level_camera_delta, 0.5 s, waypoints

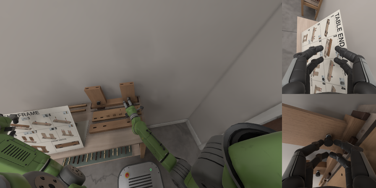R -112 615 459, -40 10 91, 28 96 2, 24, tips 19 -20 147, 18 20 146, -18 7 143, -18 -8 143. L -601 419 166, -61 71 35, -2 -46 89, 29, tips 18 23 147, 18 -23 147, -18 -23 147, -18 22 146. Base. Camera 1550, 0 75 66, 100 0 0

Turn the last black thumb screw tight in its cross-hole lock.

R511510501512493386504t500498500i500503500m500514503r500487503 L500500500500500500501t500500500i500500501m500501500r500500500 B500500500
